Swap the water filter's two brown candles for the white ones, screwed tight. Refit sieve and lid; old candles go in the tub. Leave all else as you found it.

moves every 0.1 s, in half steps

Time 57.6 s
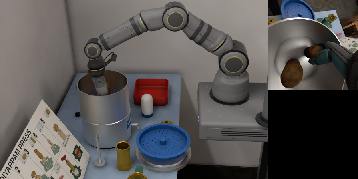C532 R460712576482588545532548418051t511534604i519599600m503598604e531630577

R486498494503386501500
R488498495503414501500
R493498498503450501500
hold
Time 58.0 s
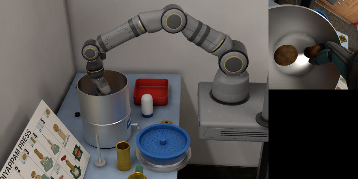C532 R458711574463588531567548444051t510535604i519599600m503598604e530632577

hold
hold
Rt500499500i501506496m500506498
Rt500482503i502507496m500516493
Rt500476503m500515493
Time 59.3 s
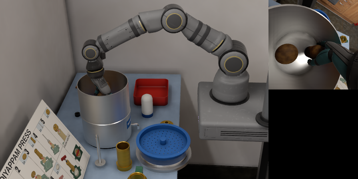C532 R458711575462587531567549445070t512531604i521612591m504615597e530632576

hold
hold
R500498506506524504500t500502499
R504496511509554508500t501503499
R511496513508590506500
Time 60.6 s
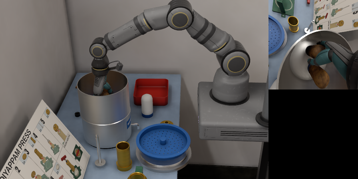C532 R468711575545584532432555452069t513531604i520612591m504615597e535626569

R507500477498638501500
R501500477501638502500
R496500476500638500500
R491498478500638500500
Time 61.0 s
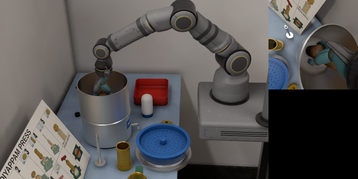C532 R469711569552584485419554523069t512531605i520612591m504615597e537624562

R488500481500638500500
R482500485500638500500t501501499
R479500488500638500500
R475498495500638500500
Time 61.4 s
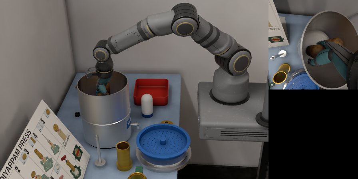C532 R465711564522584450467555577068t513532604i520612591m504615597e537626555

R475498500500638500500
R474500504501638502500
R478500509502634499500e486532469
R485500511507614496500
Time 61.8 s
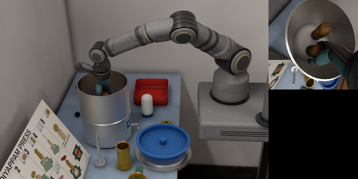C532 R459711565475584452539554574068t513532604i520612591m504615597e535631550

R494500513510586493500
R499502509508550493500
hold
hold
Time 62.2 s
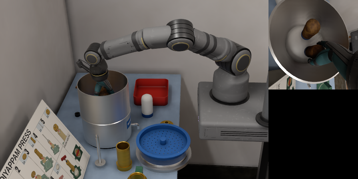C532 R458711567462587469567549555068t513532604i520612591m504615597e533635547

hold
R501498502t501509498i499494505m500493504
Rt502515495m500485508
Rt502514495i498495505m500485508
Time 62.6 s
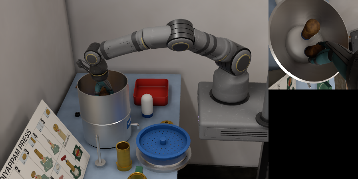C532 R458711566462587469567549555056t514538603i520607595m504606602e533635547

Rt502514494i499493505m500488505
Rt502516493i498493504m499491502
R501500504t503518492i498491505m499489503
Rt503521490i498492504m500486503
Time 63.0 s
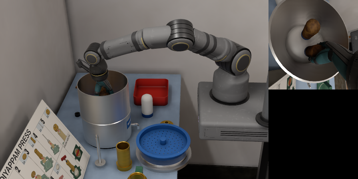C532 R458711566462587469567549556051t515538603i518602598m503602604e533635547

Rt503522489i499495503m500483504
Rt503523488m501484504
hold
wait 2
R504500501500476500500
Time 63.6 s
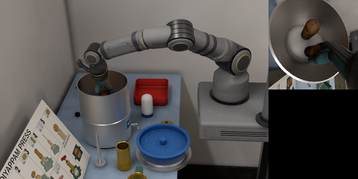C532 R458711567462587469567549556051t515538603i518603598m502600604e533635547

R508500498500446500500
R511500496500410500500
R516500497498382501500
R519500500498368501500
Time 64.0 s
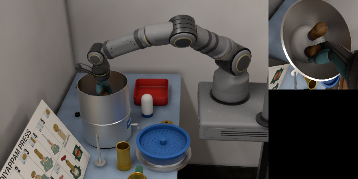C532 R461711565482587455533549581051t516537603i517603598m502600604e535631548

R520500504500362500500
R520500508500360500500
R518500511500360500500
R513500515498360501500
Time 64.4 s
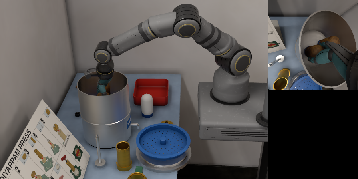C532 R466711566524587457458549577051t516537604i517602598m502600604e538625554

R510500518498360501500
R507500521499360498500
R503500522499360498500e493498542
R499500521499360498500
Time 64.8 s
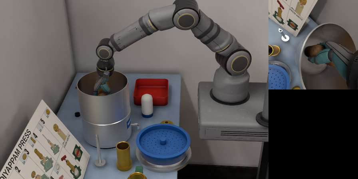C532 R469711570549587492414549516051t516537604i517602598m502600604e538623563

R494500521497362499500
R489500518497362499500
R486500515499360498500
R483500512500360500500
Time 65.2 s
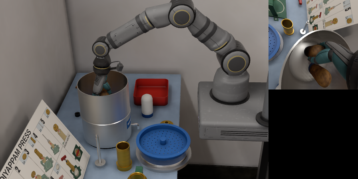C532 R467711575537587533434550443051t516537604i517602598m502600604e536624571

R482500508499360498500
R480500502499362498500
R479500500499362498500
R479500494500360500500
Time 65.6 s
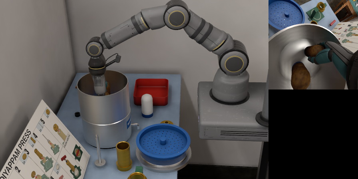C532 R462711577498587549503549413051t516537604i517602598m502600604e532629576

R482500491502364499500
R486500490502386499500
R491500490501414497500
R496500495500450500500
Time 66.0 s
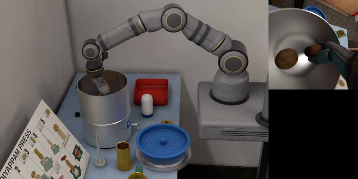C532 R458711575465587535561549438051t516537604i517602598m502600604e530632577

R499500498500478500500
hold
hold
Rt496497501i501506496m500508497
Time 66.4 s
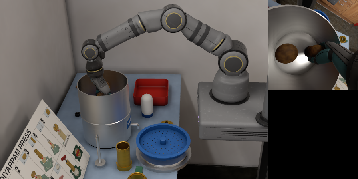C532 R457711575462587531567549444051t516537604i517602598m502600604e530632577

Rt490479503i501507495m500515493
Rt487474502i502506496m500515492
Rt488475501i502505496m500513492
Rt500497500i502505495m501505497
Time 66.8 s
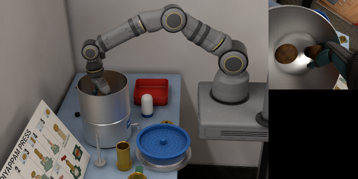C532 R458711574462587532567549444080t505515606i519609593m502615597e530632577

Rt506511499i501503497m501500500
Rt508514500
Rt505510499
Ri501503498m501499501
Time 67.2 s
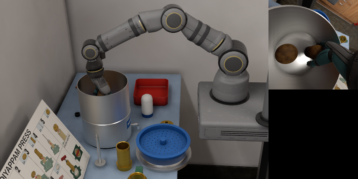C532 R458711575462587532567549444075t511525606i520609593m503615597e530632577

Rt501501500
Rt500499500
hold
hold
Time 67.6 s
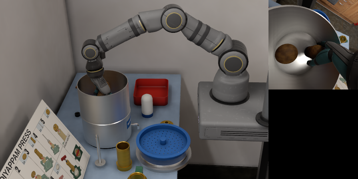C532 R458711575462587532567549444075t511526606i521612591m503615597e530632577

R502498508506524504500
R504498513509552510500t501501500
R511498515509590508500t500501500e513482481
R517498513503616503500t501500500e510486480
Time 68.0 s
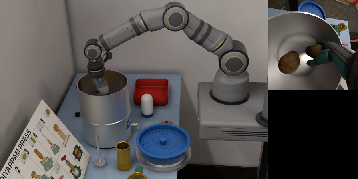C532 R459711577475584548539555426074t512526606i521612591m503615597e531630576

R523498507500632500500t500499500
R524498503500636500500
R524500496500638500500
R523500493500638500500
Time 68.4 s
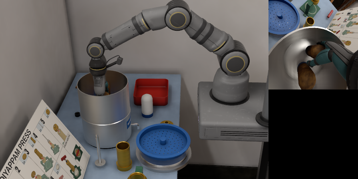C532 R465711577521584551468555423075t512525606i521612591m503615597e533628572

R521498487500638500500
R518498484500638500500
R512498479500638500500
R507500477498638501500
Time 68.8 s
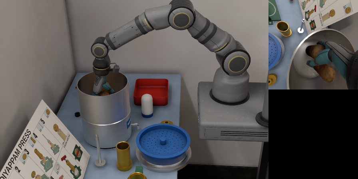C532 R469710573553584516420555477076t512525606i521612591m503615597e536625568

R501500477500638500500
R497500478500638500500
R491500478500638500500
R488500481500638500500e505506456
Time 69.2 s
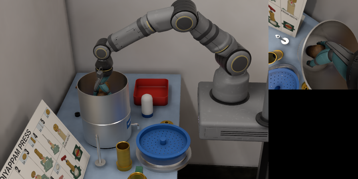C532 R468711567545584469431555548076t512525606i521612591m503615597e537624561

R482500485500638500500
R479498488501638502500
R477498493501638502500
R476500497500638500500
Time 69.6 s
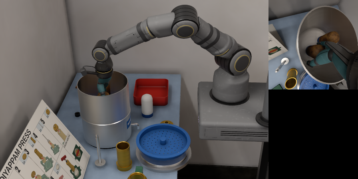C532 R463710564504584446494554584076t512525606i521612591m503615597e537626554

R476500504500638500500
R478500509502634499500
R485500513505614496500
R494500513508586493500
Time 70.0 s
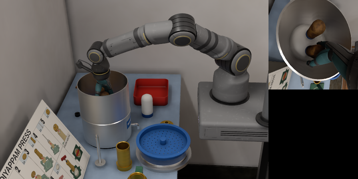C532 R458711566465585461557552563076t512525606i521612591m503615597e534631549

R497500509508550493500
R500500506
hold
hold
hold
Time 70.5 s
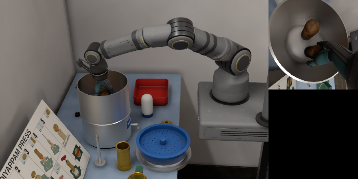C532 R458711567462587469567549556076t512525606i521612591m503615597e533634548

Rt503487501i499495504m500492504
Rt501489500i498491507m500484508
Rt499493500m500485507
Rt499514499i499491506m500487505
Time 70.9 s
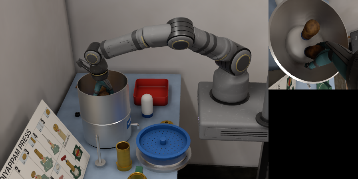C532 R458711567462587469567549556074t512516606i519604597m503601604e533634548

Rt500521498i499490506m500491502
Ri499490506m500489503
Rt502513497i498490505m500487503
Rt502511497i498489505m500485503
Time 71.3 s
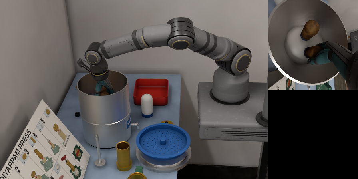C532 R459711567462587469567549556053t513532605i518598600m503598605e533634548

Rt502513496i498489505m500485503
Rt503517495
Rt502519493m501486503
Rt502522492
Rt502523491
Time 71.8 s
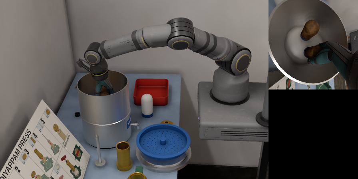C532 R458711567463588469568548556051t514533605i517598600m502597605e533634548

R497498497499496503500
R499498496499476503500
R503498495499448503500
R508498493496412501500
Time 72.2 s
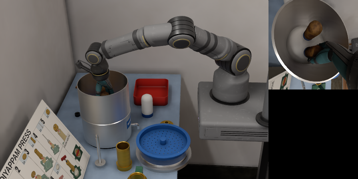C532 R459711566470588462554548569051t514534605i517599600m502597605e534633548

R514498491496382501500e520470508
R517498494498366501500
R518498498499362503500
R520498502498360501500
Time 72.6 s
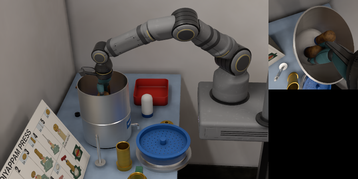C532 R464711565508588453486548586051t515534605i517599600m502597605e537628551

R519498507498360501500
R516498512497360499500
R515498514497362499500
R510498518497362499500
